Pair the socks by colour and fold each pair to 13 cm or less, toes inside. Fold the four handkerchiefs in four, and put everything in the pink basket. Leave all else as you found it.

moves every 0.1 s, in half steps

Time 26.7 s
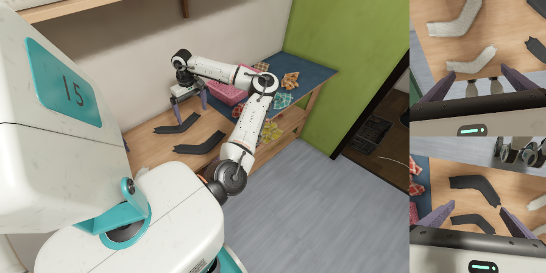C549 R473642408500600500421500439128e540588376 L396639350500600500579500561128e356590289

R500500500500500500494 L500500500500500500494
R476502497502498502500 L488504499e494494492
R438508493504494504488 L470510500502500500488e487488481
R415512487504492504500 L458516502502500502500e483494479
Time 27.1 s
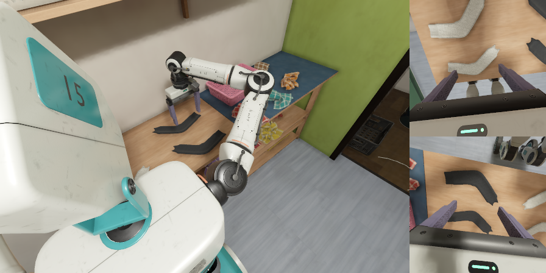C549 R464643407498600502423500436116e536587378 L392640350500600501579500561116e355589287

R409512487506492504494 L456518502502500502494e483504483
R412514489506492506500 L458520504e483510483
R414518489506492506494 L456522502502500502494
R414520489506490506500 L456524502
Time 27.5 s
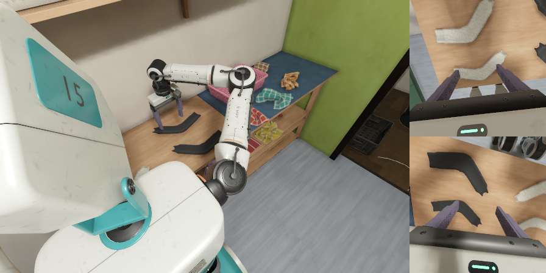C549 R445646405495600505427500432104e523584381 L382645350498600502579500561104e351590283

R414520489506490506494 L458524502502500502494
R416522489506492506500 L458526504
R418524490506492506494 L458526504502500502494
R420524492506492508500e444500503 L458528502
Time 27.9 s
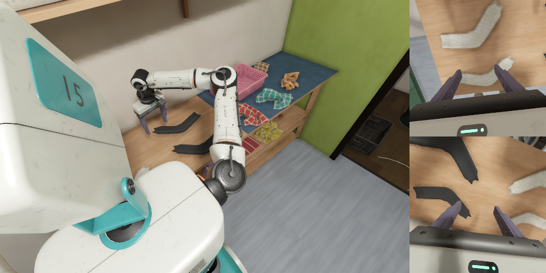C549 R427651402490599509432500427092e509584384 L373651351497600503579500561092e347594280

R422524492506492508494e444500501 L458528502502500500494
R422526492506492506500e442504499 L458530504502500502500
R422530492506492506494 L458532504502500502494
R424530494506490506500 L458530504504500502500
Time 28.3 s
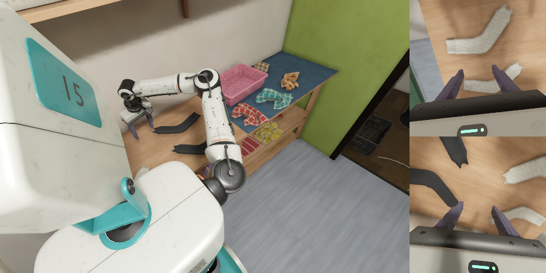C549 R409658401485598512436500423080e495585383 L363658352497600504579500561080e345598277

R426528494506490506492 L460530502504500502492
R426528494504492506500 L460532502
R426530494504492506492 L458534504500500502492
R428534494504492506500 L458538504502500502500
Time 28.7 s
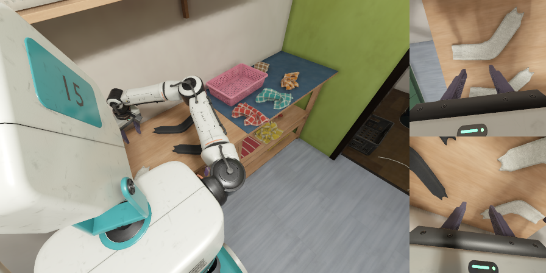C549 R393664400481597514442500419064e482590382 L354665352495600506579500561064e343602275

R432538494504492506492 L460540504502500500492
R432540496506492508500 L458542504502500500500
R432544496506492508492 L460542504502500502492
R434546496504492506500 L460544504e498514498
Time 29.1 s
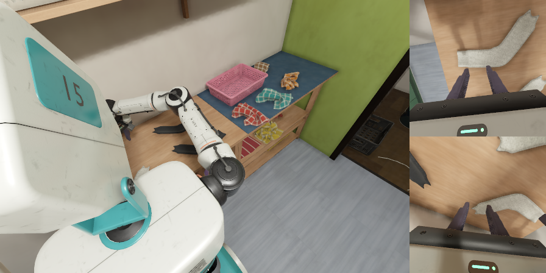C549 R378674398475596515447500415048e470597379 L345674353495600507579500561048e341607274

R436546497504492506492 L460546504502500502492
R436548499504492506500 L460548504
R438550499504492506500 L460550504502500502500
R454538498504494504500 L472538502
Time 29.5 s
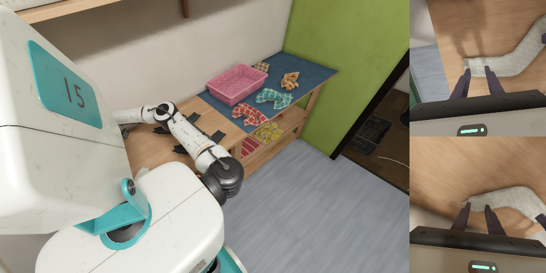C549 R365684398471595515452500412040e458607372 L337685354494600508579500561040e341611274

R480516499 L488516501
R496500500502500502500
R502498500
hold
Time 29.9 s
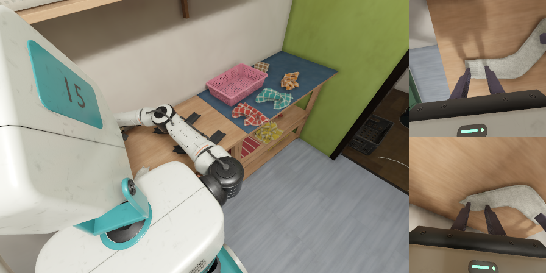C549 R363685398470594516452500412040e456609370 L336686354494599508579500561040e341612274

hold
R500504500 L500504500
R500508500 L500510500
R498514500 L500514500
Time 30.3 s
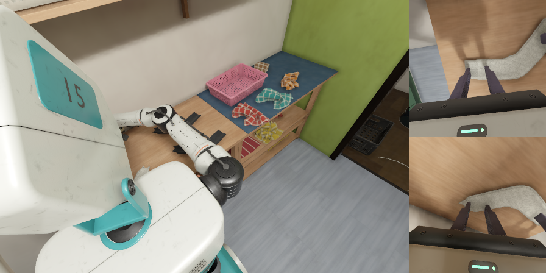C549 R363686398470594516452500412040e456609370 L336687354494599508579500561040e341613274

R498518500 L500516500
R500518500 L500516500
R500514502 L500516500
R500510500 L500510500
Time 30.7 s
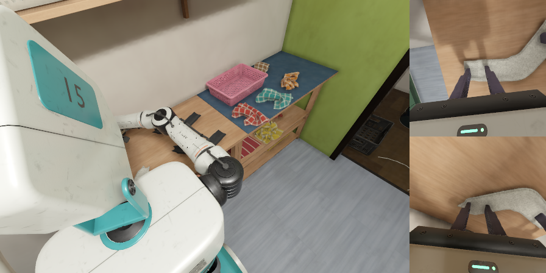C549 R363690398470594516452500412040e455611370 L336690354494599508579500561040e342615274

hold
R502504500
hold
R500504500500500500493 L500504500500500500493
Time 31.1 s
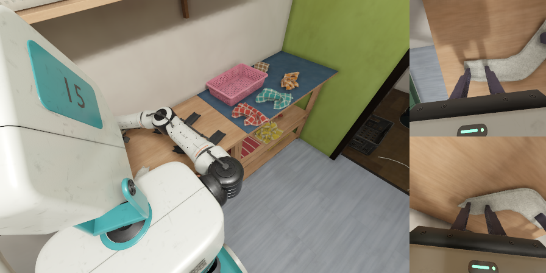C549 R363690398470594516452500412040e455611370 L336690354494599508579500561040e342615274

R500504498 L502504500
R500504496500500500490 L504502502500500500490
R500504496500500500490 L504502504500500500490
R500504496498500498490 L504504504500500500490
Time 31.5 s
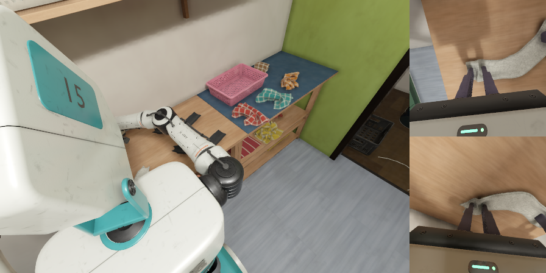C549 R363690397469594517452500412020e456611370 L337690354493599508579500561020e342615274

R500504496498500498495 L502504502500500500494
R498504496 L502502500500500500490
R500504498 L502502500
R500504498500500500500 L500504500500500500509
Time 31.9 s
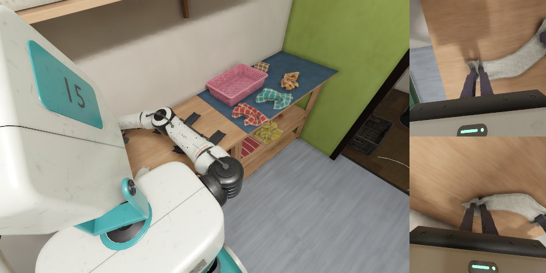C549 R363690397470594516453500412018e455611370 L337690355493599508579500561011e342615274

hold
R502504500500500500495
hold
R500504500500500500497 L500504500500500500494
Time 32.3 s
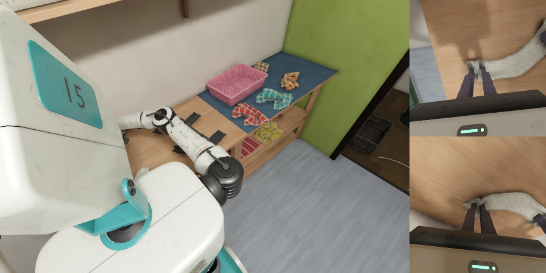C549 R363690397469594516453500412011e455611370 L337690355493599509579500561020e342615274

R500504500500500498493
hold
R502504500500500500509 L500504500498500500490
hold
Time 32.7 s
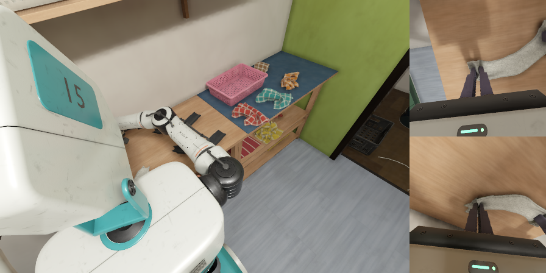C549 R363690396470594516453500412005e455611370 L337690355493599508579500561010e342615275

L498504500500500500503
hold
hold
hold
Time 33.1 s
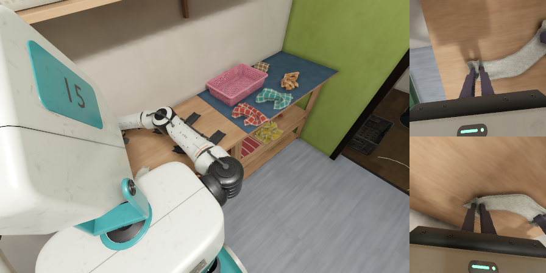C549 R363690396469594516453500412014e455611370 L337690355493599508579500561013e342615275

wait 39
R500504500500500498493 L498502498500500500487
R500504500500500498493
R500504500500500500493
L500504500
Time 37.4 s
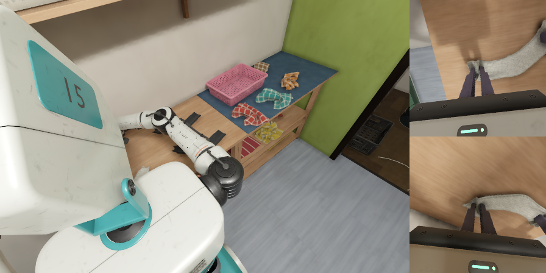C549 R363690396470594517453500412008e455611370 L337690355493599509579500561013e342615274

hold
hold
hold
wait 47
R502484498e502482502 L502482498e500502502
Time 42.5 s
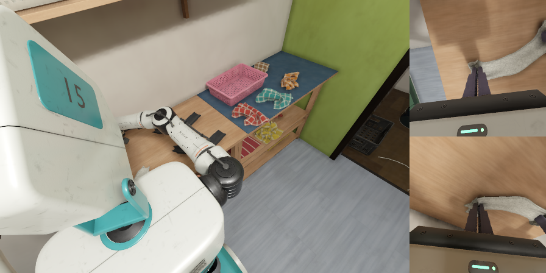C549 R363690396469594516453500412005e455611370 L337690355493599509579500561004e342615274

R504464494 L506462494e496478498
R509454490 L511456491e492464492
R515460483 L515460489
R519464481496502498500 L521466483498502498500
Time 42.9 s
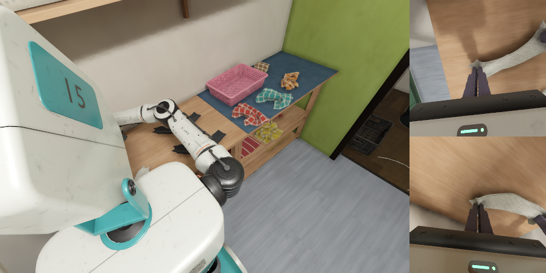C549 R365680393470594516453500412005e458605372 L340681353493599509579500561004e341610272

R525470473494504496500 L529470478498504496500
R538474464494504494500e525464513 L538472472500504496500
R546476456494504494500e533460516 L544474464500504498500
R553480453494504494500e537464516 L550478459500506498500
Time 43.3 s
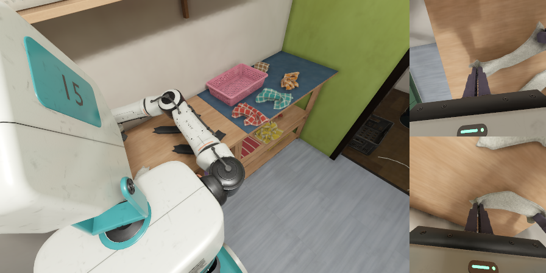C549 R374674385474596513450498414005e464597375 L349675346495599509581498558004e338607267

R557484449494504494500 L552482459498506496500
R555488449494504496500 L552486459498504496500
R555492451494504496500 L552492459500504496500
R553498453494504494500 L550498461500504498500
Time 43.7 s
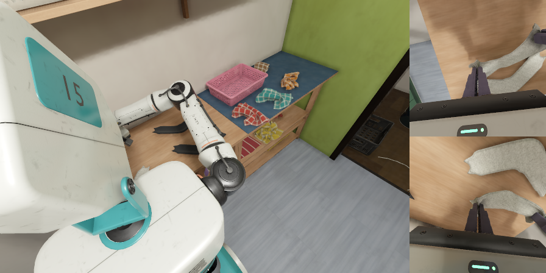C549 R386672374477597511447497415005e473591379 L360672337498599510583496556004e336606260

R549500455494502494500 L546502462498504498500
R546504456494502496500 L546504462498504498500
R548506457494504496500 L546504462498504498500
R548508457496504496500e522484503 L546506462498504498500
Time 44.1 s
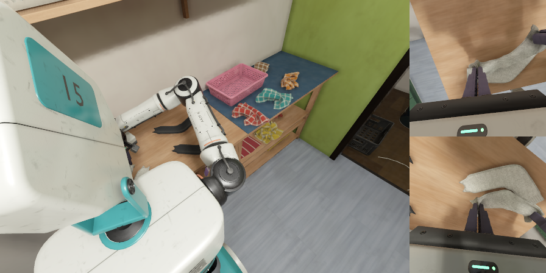C549 R397673364480598508445496417005e479589380 L371673328499600509585496553004e335606257

R548510457496504496500 L546510462498504496500
R548514457496504496500 L548514463500504496500e497500488
R546516458496502496500 L544516466500504498500
R529510474 L527510477
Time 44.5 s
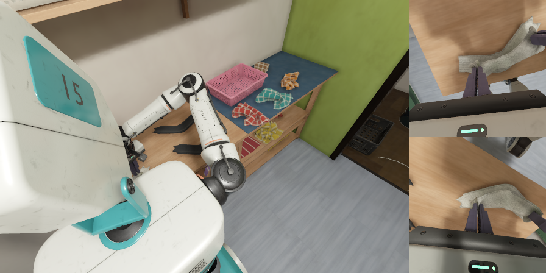C549 R407676355483598506443495418005e483586381 L380676321500600509586495551004e334607255

hold
hold
hold
hold
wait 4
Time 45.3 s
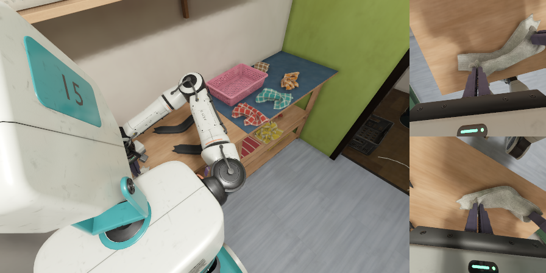C549 R407676355483598506443495418005e483586381 L380676320501600509586495551004e334607255

hold
R506512500 L500512494
R512524501 L501522488
R510526501 L499526490
